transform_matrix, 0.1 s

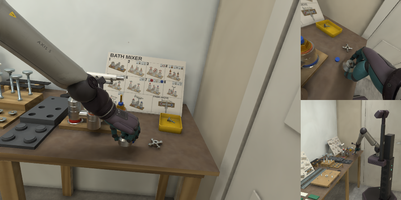R 526 -89 54, 25 6 -97, 38 -93 4, 27, tips 15 16 124, 15 74 125, 6 44 69, -10 40 60, -21 39 54. Base. Camera 35 -284 407, 90 23 -36, 29 -95 12
matrix: 0.890 0.378 0.254 0.526 0.375 -0.925 0.063 -0.089 0.259 0.039 -0.965 0.054; gripper: 0.027; thumb: 0.015 0.016 0.124; index: 0.015 0.074 0.125; middle: 0.006 0.044 0.069; ring: -0.010 0.040 0.060; little: -0.021 0.039 0.054
base: 0.000 0.000 0.000

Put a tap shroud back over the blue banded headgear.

matrix: 0.850 0.465 0.246 0.548 0.459 -0.885 0.086 -0.075 0.258 0.040 -0.965 0.116; gripper: 0.012; thumb: 0.016 0.032 0.122; index: 0.017 0.058 0.122; middle: 0.006 0.044 0.066; ring: -0.010 0.040 0.058; little: -0.021 0.039 0.053
